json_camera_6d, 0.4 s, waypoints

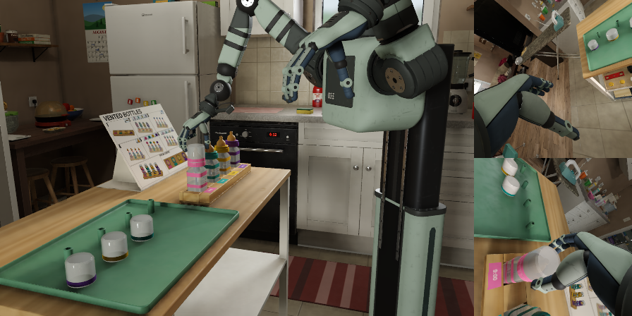R -134 -35 1340, 2 97 23, -92 11 -38, 62, tips 12 0 104, 21 74 105, 5 74 105, -9 35 48. L 122 -96 617, 1 97 23, 96 -7 25, 81, tips 13 10 103, 18 -89 104, 3 -90 105, -11 -90 102. Base. Camera 442, -1 -97 -23
{"right": {"position": [-0.134, -0.035, 1.340], "rotation": [0.399, 0.201, -0.895, -0.917, 0.106, -0.385], "gripper": 0.062, "thumb": [0.012, 0.000, 0.104], "index": [0.021, 0.074, 0.105], "middle": [0.005, 0.074, 0.105], "ring": [-0.009, 0.035, 0.048]}, "left": {"position": [0.122, -0.096, 0.617], "rotation": [-0.264, -0.215, 0.940, 0.965, -0.074, 0.253], "gripper": 0.081, "thumb": [0.013, 0.010, 0.103], "index": [0.018, -0.089, 0.104], "middle": [0.003, -0.090, 0.105], "ring": [-0.011, -0.090, 0.102]}, "base": [0.000, 0.000, 0.000]}

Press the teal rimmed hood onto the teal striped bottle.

{"right": {"position": [-0.136, -0.051, 1.335], "rotation": [0.399, 0.202, -0.894, -0.917, 0.106, -0.385], "gripper": 0.074, "thumb": [0.013, -0.004, 0.104], "index": [0.020, 0.082, 0.105], "middle": [0.005, 0.083, 0.105], "ring": [-0.009, 0.034, 0.055]}, "left": {"position": [0.121, -0.096, 0.617], "rotation": [-0.263, -0.215, 0.941, 0.965, -0.074, 0.253], "gripper": 0.081, "thumb": [0.013, 0.010, 0.103], "index": [0.018, -0.089, 0.104], "middle": [0.003, -0.090, 0.105], "ring": [-0.011, -0.090, 0.102]}, "base": [0.000, 0.000, 0.000]}
